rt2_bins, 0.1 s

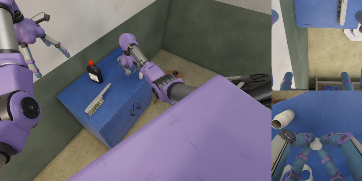R 677 -401 83, -1 0 -100, 70 72 0, 19, tips 0 -19 178, 16 6 176, -9 20 177, -21 -6 179. L 737 36 404, 0 0 -100, -42 -91 0, 195, tips 0 110 179, 110 0 179, 0 -110 179, -110 0 179. Camera 79 -41 839, 47 -33 -82, -57 -82 0

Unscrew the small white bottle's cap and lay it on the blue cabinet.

0 128 128 118 128 127 96 250 128 128 128 128 128 128 128 128 128 128 128 128 128 128 128 128 128 128 0 128 128 128 128 128 128 128 128 128 128 128 128
